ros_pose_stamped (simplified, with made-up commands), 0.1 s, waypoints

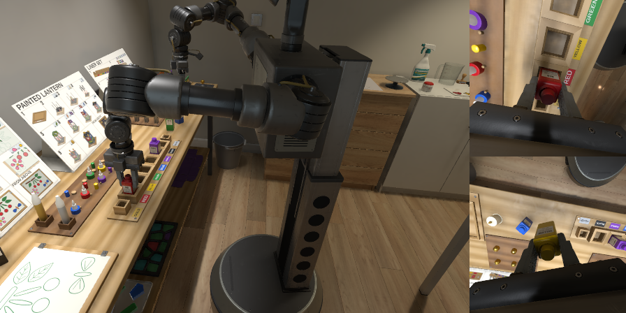R 414 -444 226, 0 0 -100, -23 97 0, 35. L 555 80 64, 0 0 -100, -98 18 0, 35. Base. Camera 287 855 668, -9 -84 -54, -100 7 5
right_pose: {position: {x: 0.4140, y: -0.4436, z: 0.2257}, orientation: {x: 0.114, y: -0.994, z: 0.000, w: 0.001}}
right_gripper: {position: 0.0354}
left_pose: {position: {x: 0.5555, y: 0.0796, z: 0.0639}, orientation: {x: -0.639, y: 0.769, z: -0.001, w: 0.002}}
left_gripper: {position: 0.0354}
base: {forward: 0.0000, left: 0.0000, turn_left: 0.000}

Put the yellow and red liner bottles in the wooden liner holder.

right_pose: {position: {x: 0.4148, y: -0.4430, z: 0.2257}, orientation: {x: 0.122, y: -0.992, z: -0.001, w: 0.001}}
right_gripper: {position: 0.0243}
left_pose: {position: {x: 0.5551, y: 0.0797, z: 0.0638}, orientation: {x: -0.639, y: 0.769, z: -0.001, w: 0.002}}
left_gripper: {position: 0.0504}
